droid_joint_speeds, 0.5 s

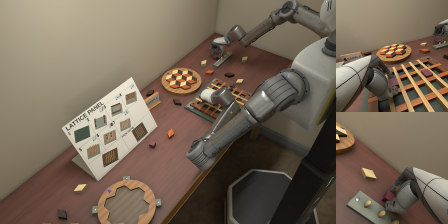R joints 80 38 -128 64 32 -6 96, 818 -219 834, 5 1 -100, 95 30 5, 18, tips 15 26 134, 16 74 135, 7 47 80, -11 43 71. L joints 15 42 -59 126 -8 -71 101, 504 119 847, 17 -40 -90, -96 -28 -6, 11, tips 16 -34 133, 17 -74 135, 7 -49 68, -11 -46 60. Torso joints 775. Base. Camera -310 999 1966, 57 -41 -71, -60 -80 -2

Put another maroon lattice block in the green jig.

[-0.03, -0.02, 0.02, -0.03, 0.00, 0.00, -0.01, 1.00, 0.001, 0.009, -0.001, 0.002, -0.015, -0.001, 0.000, 0.000, 0.000, 0.000, 0.000, 0.000, 0.01, 0.01, 0.01, 0.04, 0.03, -0.04, -0.01, 0.70, -0.005, 0.031, 0.002, -0.001, -0.020, 0.001, 0.000, 0.004, 0.018, 0.000, 0.003, 0.015, 0.000, 0.000, 0.000, 0.000]
